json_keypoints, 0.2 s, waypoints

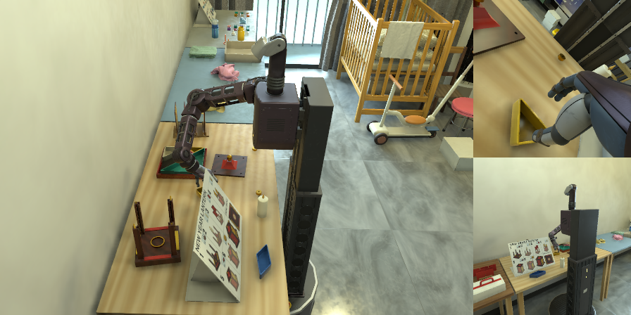R 325 -32 65, 0 0 -100, -100 -4 0, 55, tips 12 6 104, 20 72 105, 5 76 105, -8 34 56, -18 33 50. Base. Camera 184 1334 1226, 0 -81 -59, -100 -2 2
{"arm": {"points": [324.9, -31.5, 185.2, 362.2, -30.1, 65.2, 287.2, -33.0, 65.3], "thumb": [12.4, 6.5, 104.4], "index": [19.7, 72.5, 105.4], "middle": [5.3, 75.8, 105.5], "ring": [-8.4, 33.8, 55.8], "little": [-17.6, 33.1, 50.0]}, "base": [0.0, 0.0, 0.000]}

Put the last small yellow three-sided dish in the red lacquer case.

{"arm": {"points": [325.7, -31.4, 182.9, 350.9, -30.2, 62.9, 299.9, -32.6, 63.0], "thumb": [12.4, 20.8, 104.5], "index": [19.7, 60.1, 105.4], "middle": [5.3, 63.6, 105.4], "little": [-17.3, 33.1, 50.2]}}
